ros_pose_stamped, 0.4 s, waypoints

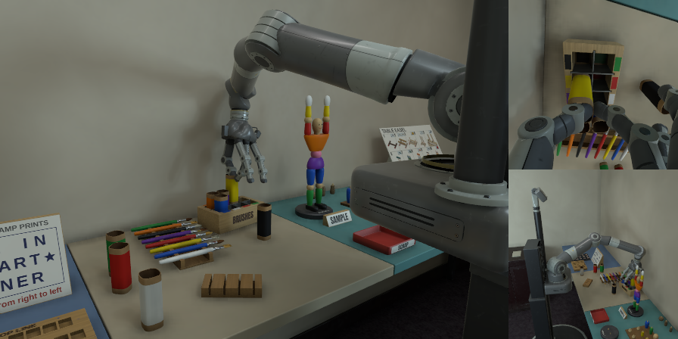R 717 124 157, -12 12 -99, -95 -30 8, 0, tips 0 -11 175, 30 95 176, 0 8 178, -30 99 175. Base. Camera -312 593 403, 87 -45 -20, -46 -89 0
pose: {position: {x: 0.7168, y: 0.1241, z: 0.1575}, orientation: {x: -0.802, y: 0.591, z: 0.085, w: 0.014}}
gripper: {position: 0.0000}
thumb: {thumb_x: 0.0000, thumb_y: -0.0114, thumb_z: 0.1754}
index: {index_x: 0.0303, index_y: 0.0947, index_z: 0.1758}
middle: {middle_x: 0.0000, middle_y: 0.0078, middle_z: 0.1777}
ring: {ring_x: -0.0303, ring_y: 0.0987, ring_z: 0.1752}
base: {forward: 0.0000, left: 0.0000, turn_left: 0.000}

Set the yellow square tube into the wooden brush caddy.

pose: {position: {x: 0.7171, y: 0.1242, z: 0.1344}, orientation: {x: -0.802, y: 0.591, z: 0.084, w: 0.014}}
thumb: {thumb_x: 0.0000, thumb_y: 0.0007, thumb_z: 0.1700}
index: {index_x: 0.0303, index_y: 0.0948, index_z: 0.1757}
middle: {middle_x: 0.0000, middle_y: -0.0114, middle_z: 0.1682}
ring: {ring_x: -0.0303, ring_y: 0.0986, ring_z: 0.1753}
base: {forward: 0.0001, left: 0.0000, turn_left: 0.000}
